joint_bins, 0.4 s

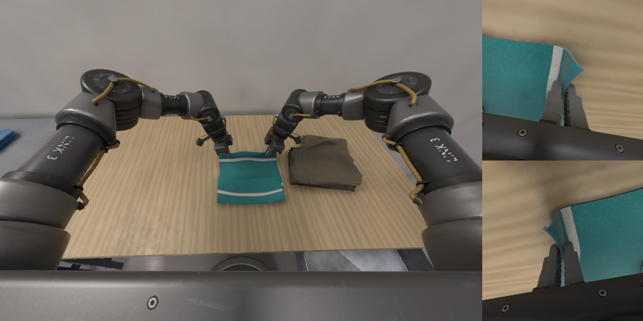R joints 93 15 -120 74 -49 12 60, 624 -127 842, 8 21 -97, -99 -4 -9, 6. L joints 93 8 -121 72 -48 11 71, 619 64 842, 10 -20 -97, 99 3 10, 6. Torso joints 732. Base. Head 0 52. Camera 124 0 1421, 62 0 -79, 0 -100 0

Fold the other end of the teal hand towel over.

131 135 131 146 130 113 133 18 132 133 131 146 128 112 135 17 128 128 128 128 128 128
